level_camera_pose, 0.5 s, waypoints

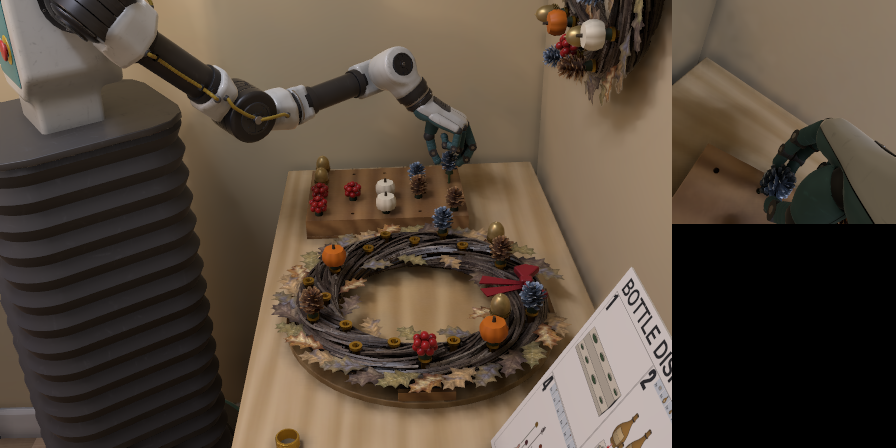R 188 666 1491, 0 100 0, 99 0 -12, 29, tips 15 25 124, 24 70 125, 6 68 125, -9 40 62, -21 39 56. Base. Camera 721, -3 47 88, 100 6 0
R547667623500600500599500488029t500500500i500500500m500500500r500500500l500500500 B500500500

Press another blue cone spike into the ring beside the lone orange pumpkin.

R545647603500600500599500488014t501515496i499491498m500491497r499500495l500501497
